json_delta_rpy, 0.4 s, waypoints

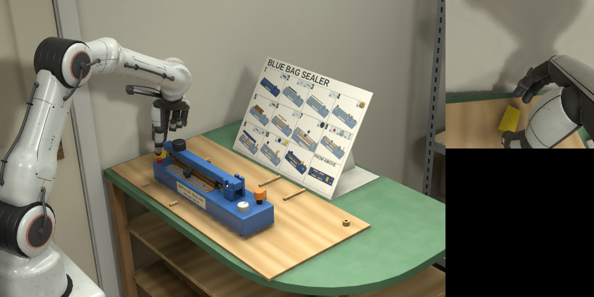R 620 353 65, -15 10 -98, 57 82 -1, 68, tips 21 22 177, 34 111 178, 9 111 178, -14 57 94, -30 56 84. Base. Camera -321 -1293 960, 52 73 -44, 80 -60 -5

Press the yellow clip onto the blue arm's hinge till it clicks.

{"arm": {"position": {"x": 0.4, "y": -0.2, "z": -7.8}, "rotation": {"roll": 0.1, "pitch": -0.1, "yaw": -0.1}, "thumb": {"thumb_x": 0.1, "thumb_y": -0.2, "thumb_z": 0.0}, "index": {"index_x": 0.0, "index_y": 0.1, "index_z": 0.0}, "middle": {"middle_x": 0.0, "middle_y": -0.7, "middle_z": 0.0}, "ring": {"ring_x": 0.0, "ring_y": 0.0, "ring_z": 0.1}, "little": {"little_x": -0.3, "little_y": -0.2, "little_z": -0.8}}, "base": {"forward": -0.1, "left": -0.2, "turn_left": 0.0}}
